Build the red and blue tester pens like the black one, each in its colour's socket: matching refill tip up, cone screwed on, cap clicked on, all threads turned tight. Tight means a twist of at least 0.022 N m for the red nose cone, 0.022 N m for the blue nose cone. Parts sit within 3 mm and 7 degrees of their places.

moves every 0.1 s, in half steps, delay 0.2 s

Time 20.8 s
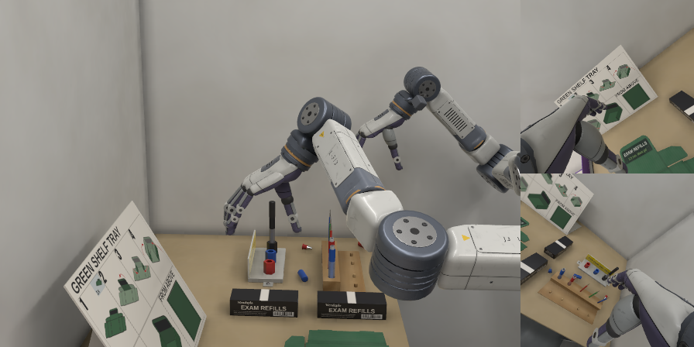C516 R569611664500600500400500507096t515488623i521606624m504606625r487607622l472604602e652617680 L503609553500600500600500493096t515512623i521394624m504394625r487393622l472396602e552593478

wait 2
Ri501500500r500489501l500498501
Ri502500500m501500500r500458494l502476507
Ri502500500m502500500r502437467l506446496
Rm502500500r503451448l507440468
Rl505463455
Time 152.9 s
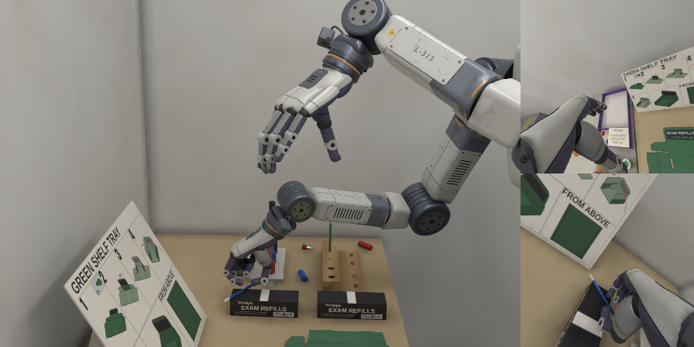C516 R494666612500600492401501511007t517531606i518563608m506543574r490540566l479539559e595630639 L516566508500600500592500540096t515512623i521394624m504394625r487393622l472396602e595549464

R502500523482498502500
R500500511490498501500
hold
hold
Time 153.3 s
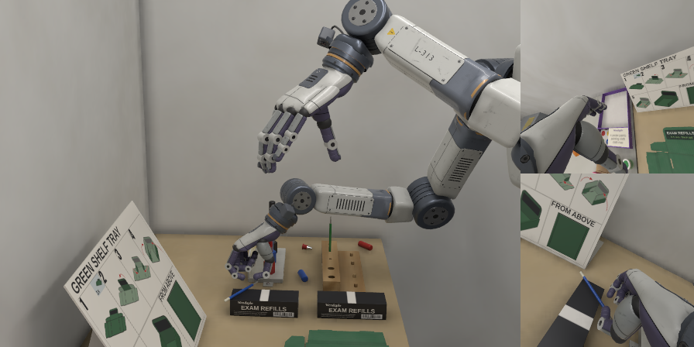C516 R494666618498597475400500508007t517531606i518563608m506543574r490540566l479539559e600629646 L516566508500600500592500540096t515512623i521394624m504394625r487393622l472396602e595549464

hold
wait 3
R501500497500506500500
R501500497500512500500
R501500497500522500500
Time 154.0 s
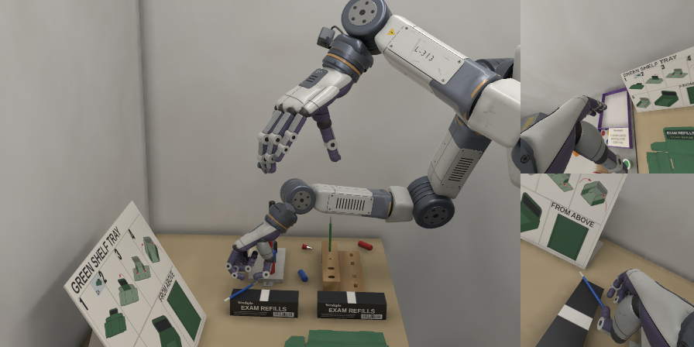C516 R494666618498597474400500508007t517531606i518563608m506543574r490540566l479539559e600628647 L516566508500600500592500540096t515512623i521394624m504394625r487393622l472396602e595549464

R501502497500532500500
R502502495500546500500
R504502492500554500500
R504502492500552500500e507520432
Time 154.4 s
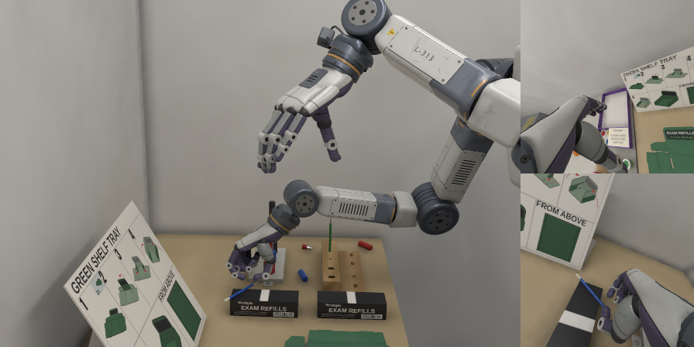C516 R494666617494596474403500523007t517531606i518563608m506543574r490540566l479539559e601631642 L516566508500600500592500540096t515512623i521394624m504394625r487393622l472396602e595549464

R502502493500544500500
R501500496502532499500
R501502497502520499500
R500502500502510499500
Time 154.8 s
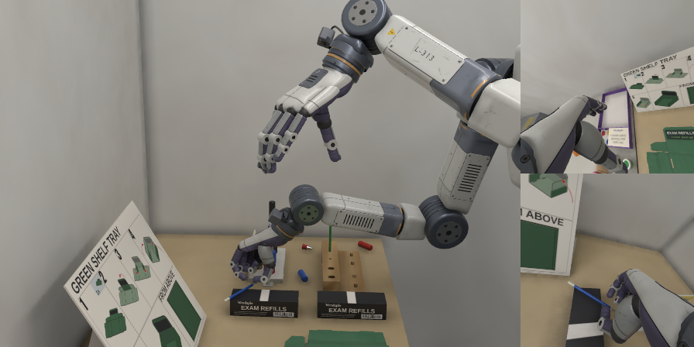C516 R495666616486596477415500553008t517531606i518563608m506543574r490540566l479539559e603635630 L516566507500600500592500540096t515512623i521394624m504394625r487393622l472396602e595549464

hold
R500500500
hold
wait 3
R500506500
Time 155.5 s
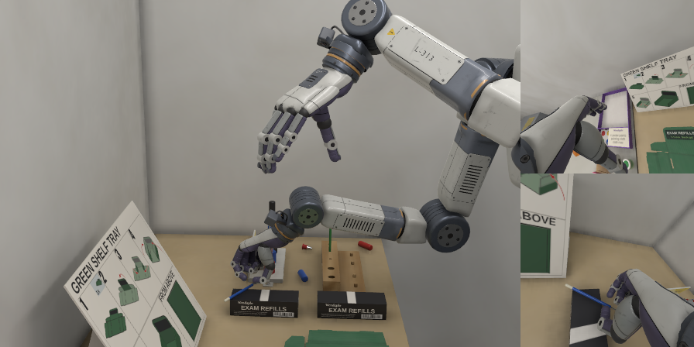C516 R495667616485597479419500558008t517531606i518563608m506543574r490540566l479539559e603635626 L516566508500600500592500540096t515512623i521394624m504394625r487393622l472396602e595549464

R500512500
R501518502
R501516502
R501510502
hold
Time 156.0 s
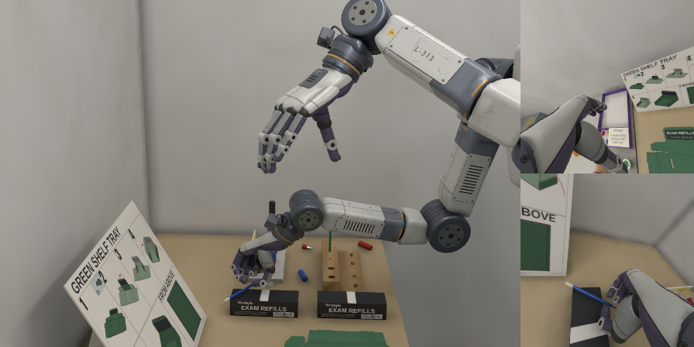C516 R495669616485597479418500558008t517531606i518563608m506543574r490540566l479539559e604635626 L516566508500600500592500540096t515512623i521394624m504394625r487393622l472396602e595549464

hold
Rt500505500i500495500
hold
Ri500495500
Ri500495500
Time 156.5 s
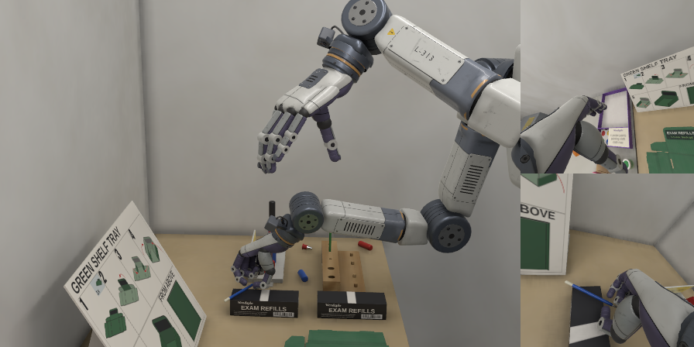C516 R495670616485597479419500558006t517532606i518563608m506543574r490540566l479539559e604635626 L516566508500600500592500540096t515512623i521394624m504394625r487393622l472396602e595549464

Ri500495500
Rt501501500i501495500
Rt500502500i500495499
Rt500503500i500497499
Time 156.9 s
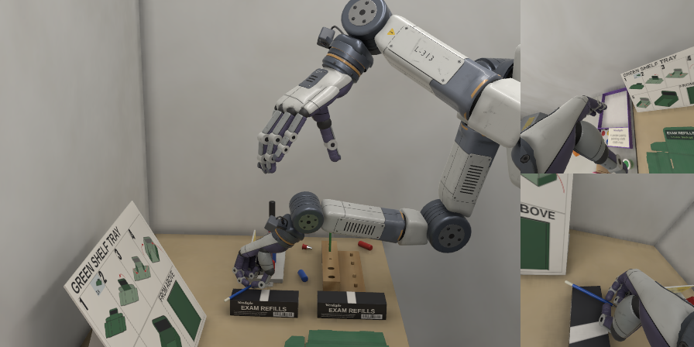C516 R495670616485597479419500558000t517536606i518556609m506543574r490540566l479539559e604636626 L516566508500600500592500540096t515512623i521394624m504394625r487393622l472396602e595549464

Rt500499499i500500499
Rt501501498i501497498m500500499r500500499
Rt501503497i501496497m500500497r500500497l500500497
Rt500503498
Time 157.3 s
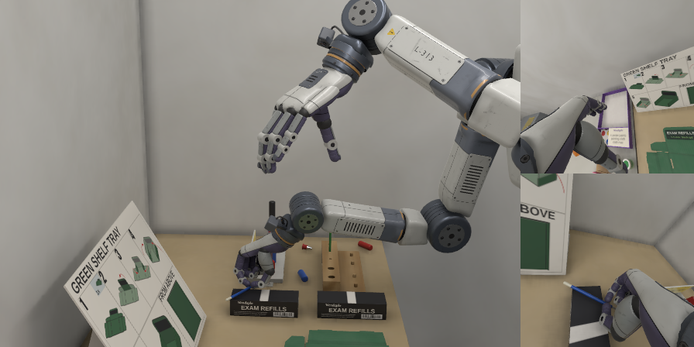C516 R495670616485597479419500558000t517537607i519553608m506543574r490540566l479539559e604635626 L516566508500600500592500540096t515512623i521394624m504394625r487393622l472396602e595549464

Ri500496498m500500497r500500497
Rm500500497r500500497l501501498
R500498500t500504498m500500497l501501498
R500494500m500500497r500500497l501501498
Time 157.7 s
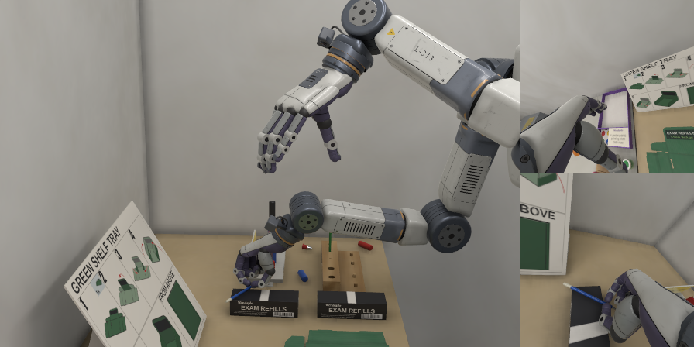C516 R495670616485597479419500558000t518536606i519552607m506543571r490540563l479539556e604635626 L516566508500600500592500540096t515512623i521394624m504394625r487393622l472396602e595549464

R500486500
R500478500m500500497r500501498l500501498
R500474500
R500474500
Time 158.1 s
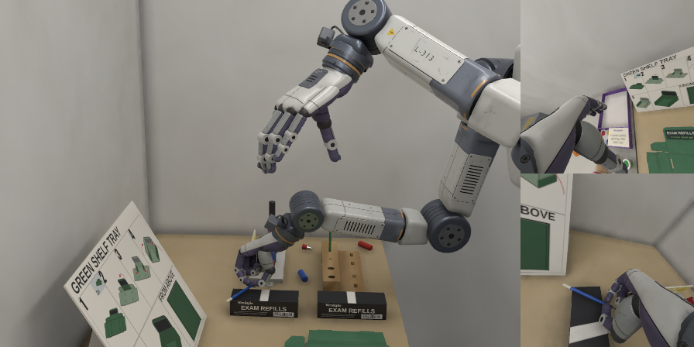C516 R495669616485597479419500558000t517536606i519552607m507544568r490540560l479540554e604635626 L516566508500600500592500540096t515512623i521394624m504394625r487393622l472396602e595549464

R500474500m500501499r500501499
R500474500
R500476500
R500482500
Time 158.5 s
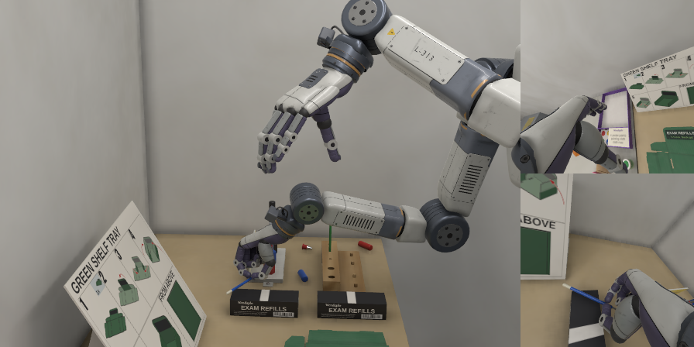C516 R495664616485597479419500558000t517536606i519552607m507544565r490541558l479541553e603635626 L516566508500600500592500540096t515512623i521394624m504394625r487393622l472396602e595549464

R500486500
hold
hold
hold
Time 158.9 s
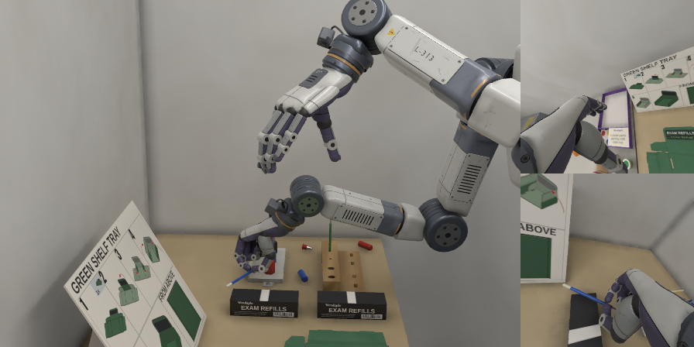C516 R495660616485597479418500558000t517536606i519552607m507545565r490541558l479541552e602635626 L516566508500600500592500540096t515512623i521394624m504394625r487393622l472396602e595549464

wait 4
R500496500
R500488500500498500500
R499474498502498499500
R499462498504498499500
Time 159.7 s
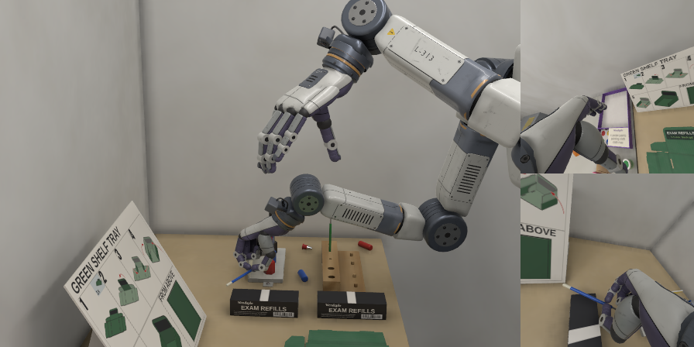C516 R495660616485597479418500558000t517536606i519552607m507545565r490541558l479541552e602635626 L516566508500600500592500540096t515512623i521394624m504394625r487393622l472396602e595549464

R499444498506498498500
R500434500506498498500e470490511
R498420501508496497500
R499418498507496495500
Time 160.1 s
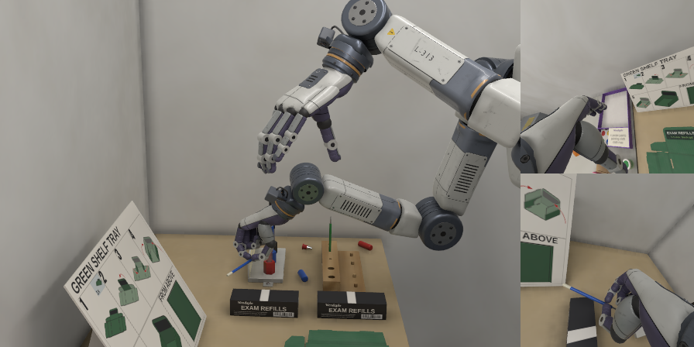C516 R495652616486597481418499557000t517536606i519552607m507545565r490541558l479541552e600634626 L516566508500600500592500540096t515512623i521394624m504394625r487393622l472396602e595549464

R497412499509496495500
R499414498507496495500
R500412500509496495500
R501416504509496495500
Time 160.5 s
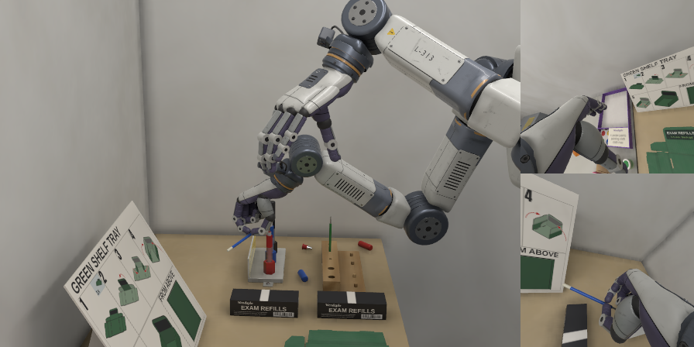C516 R495636616489598486416498555000t517536606i519552607m507545565r490541558l479541552e592632628 L516566508500600500592500540096t515512623i521394624m504394625r487393622l472396602e595549464

R502422518516492492500
R505434537524490489500
R508452557531486487500
R510472571534484483500
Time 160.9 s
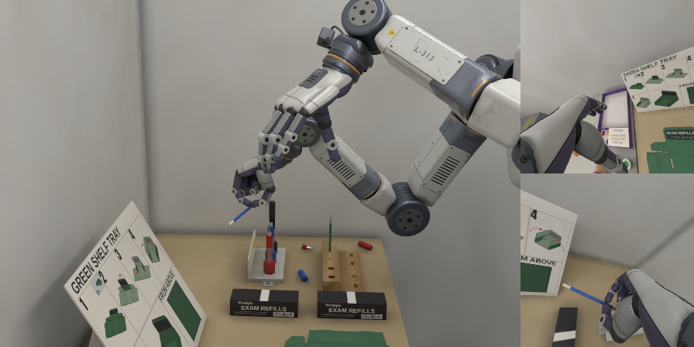C516 R495621618493600494414497551000t517536606i519552607m507545565r490541558l479541552e582627629 L516566507500600500592500540096t515512623i521394624m504394625r487393622l472396602e595549464

R511488579534484483500
R512494581536484483500
R512496581536484483500e509470573
R514498580536482483500
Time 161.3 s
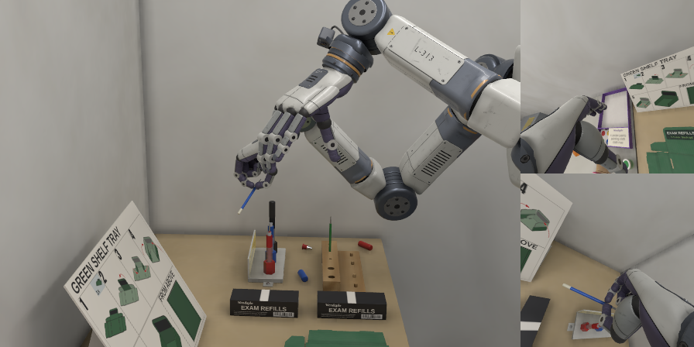C516 R497616632502599515409496542000t517536606i519552607m507545565r490541558l479541552e577621639 L516566508500600500592500540096t515512623i521394624m504394625r487393622l472396602e595549464

R514502580536482483500
R513504578536484483500
R512506581536484483500
R512508581537484485500
